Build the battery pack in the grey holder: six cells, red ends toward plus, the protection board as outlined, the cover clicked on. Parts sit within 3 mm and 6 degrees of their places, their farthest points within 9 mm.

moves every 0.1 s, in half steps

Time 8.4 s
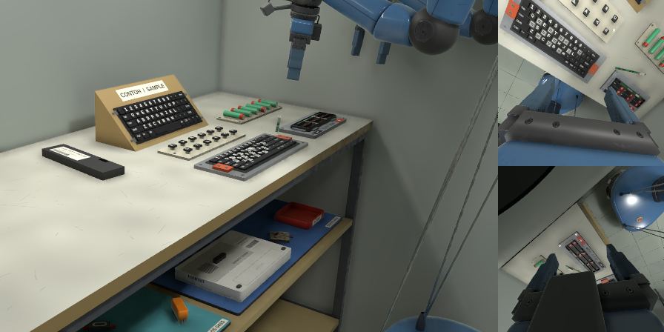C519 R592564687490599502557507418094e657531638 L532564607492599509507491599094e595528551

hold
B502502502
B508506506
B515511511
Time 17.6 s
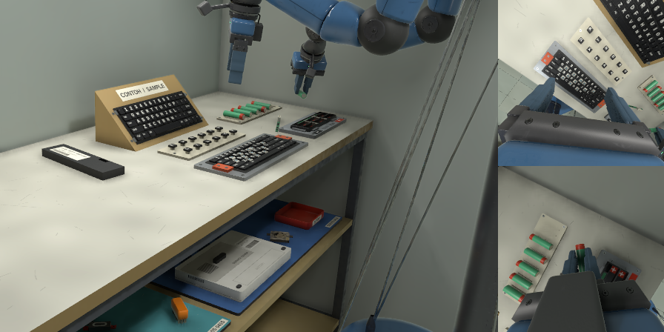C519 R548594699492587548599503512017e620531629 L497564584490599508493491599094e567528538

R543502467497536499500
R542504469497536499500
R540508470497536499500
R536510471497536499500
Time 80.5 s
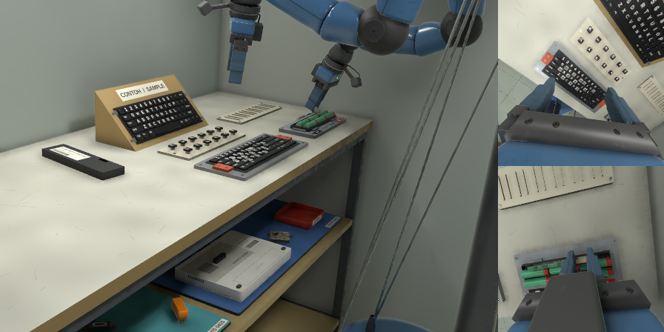C519 R554602683465592518549501587023e633531620 L497564584490599508493491599094e567528538

hold
R500506500
R501512497502500499500
R501512497
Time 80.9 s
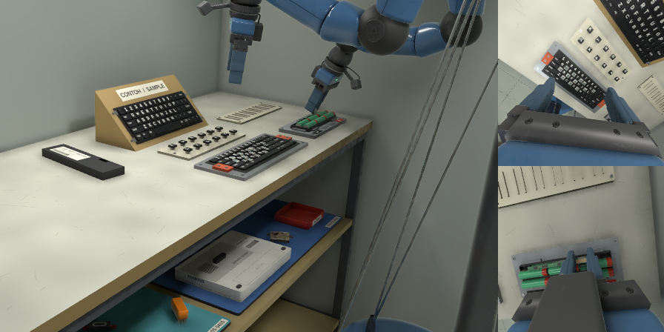C519 R554604682466592519549500587023e633531620 L497564584490599508493491599094e567528538

R500510500
R500506504
R499504509
R500504506506498511500
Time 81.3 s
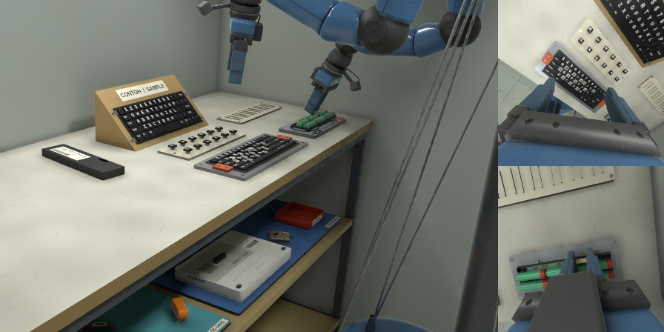C519 R554605683465592519549500587023e632531620 L497564584490599508493491599094e567528538

R503502503512498521500
R504500499516500524500
R503502497514502520500
R503502497
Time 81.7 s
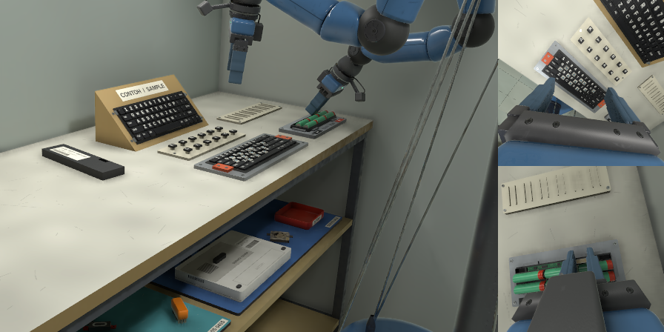C519 R555605683450582528549499587023e638530615 L497564584490599508493491599094e567528538

hold
R500502500500498500500
hold
hold
hold
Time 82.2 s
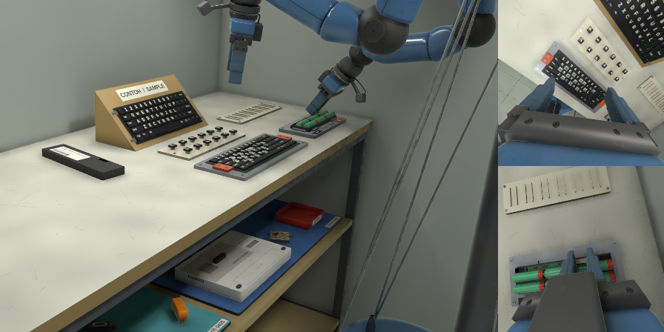C519 R555605683450582528548500588023e639530614 L497564584490599508493491599094e567528538

R502502499500500500510
R501502497500500500509
hold
R498502501
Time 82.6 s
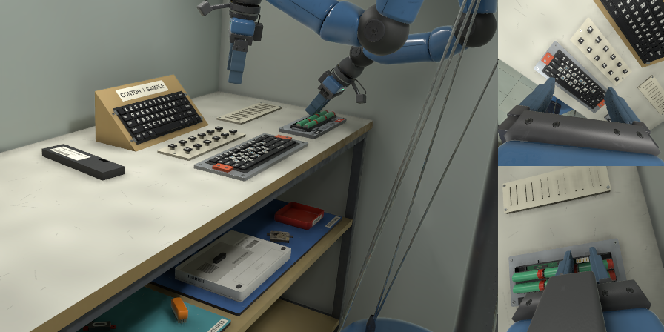C519 R555605683450582528548500587033e639530614 L497564584490599508493491599094e567528538

R498492501
R500480500499500498500
R501462502497506497500
R501442502493514492500
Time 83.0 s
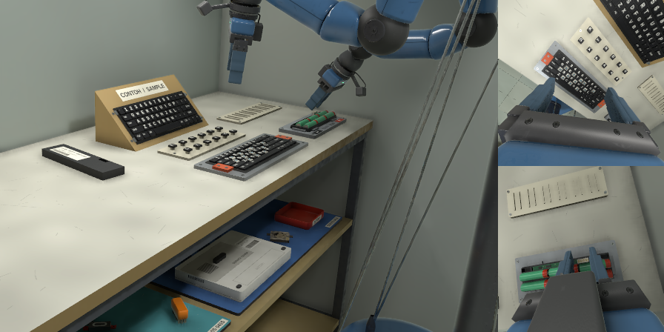C519 R555599683452583528551500586032e639530614 L497564584490599508493491599094e567528538

R501434502489520489500
R501438502487524488500
R501452502489520489500
R499468503493514492500
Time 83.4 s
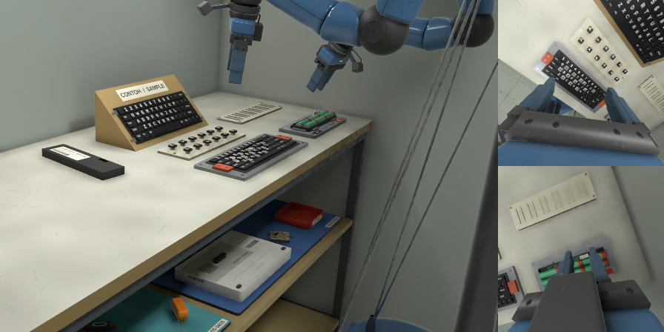C519 R555587683464589528564502577032e638530616 L497564584490599508493491599094e567528538

R499482503496508495500
hold
hold
hold
B501502502
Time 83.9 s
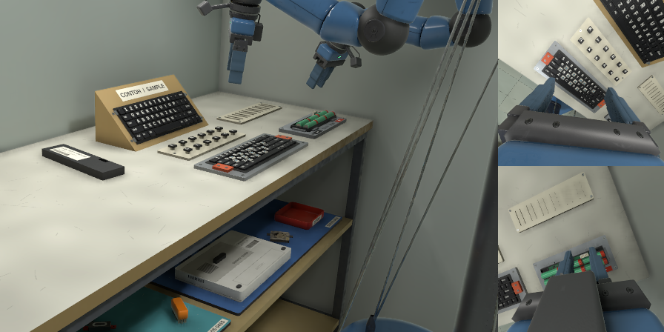C519 R555585684466590528566502575032e637531617 L497564584490599508493491599094e567528538

B504509506
R499500498 B507519512
B510529519
B514538525
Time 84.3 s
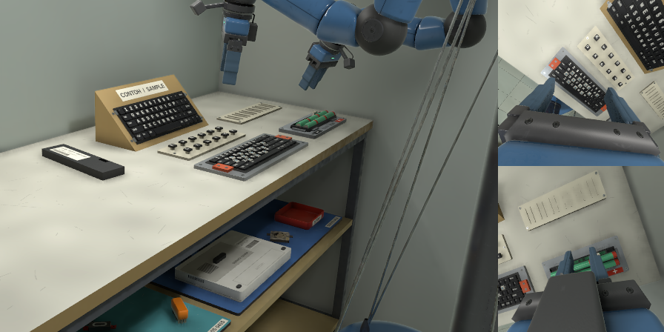C519 R547586676464590526563502578032e630531611 L492564575490599507490492599094e563528530

B517546530
B518553534
B519557537
B521560539
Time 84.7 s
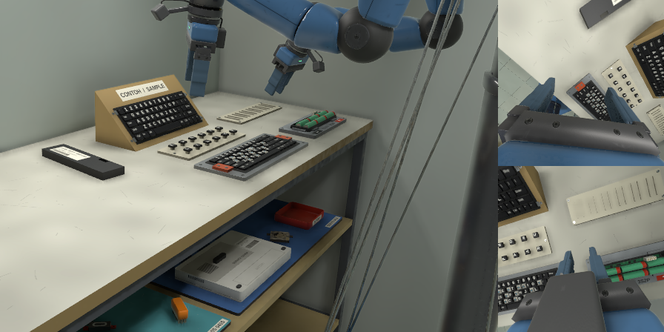C519 R520586648462590523555502584032e611531593 L475564542489599507480491598094e552528506

B521562541
B521563542
B521562541
B521559539
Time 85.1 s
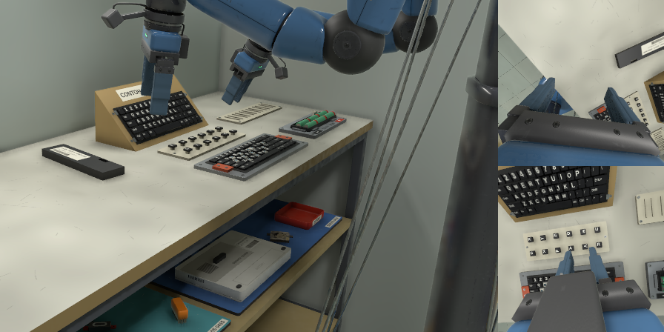C519 R492586612460590518544502590032e589531569 L461564501489599505468491594094e541528474

B519554536
B517548532
B514542527
B512533522
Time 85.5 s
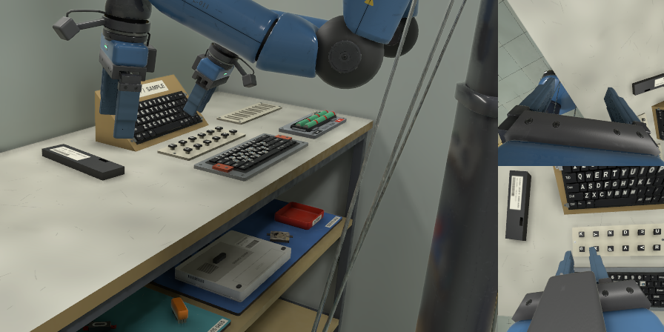C519 R473586580458590514535501594032e574531547 L454564466488599505459491591094e536528448

B509524516
B506514510
hold
hold
